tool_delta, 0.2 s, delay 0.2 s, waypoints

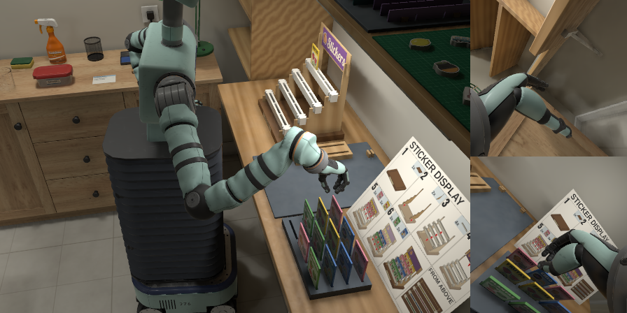R 247 811 894, 7 100 2, 98 -8 19, 9, tips 13 28 104, 18 51 105, 3 50 105. L -187 1115 1720, 45 82 35, -65 57 -51, 81, tips 13 10 103, 18 -89 104, 3 -90 105. Base. Camera 1844, 0 62 79, 100 1 0

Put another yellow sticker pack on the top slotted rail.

R428484537500499501499t500500500i500500500m500500500 L500500501499500500500 B500500500
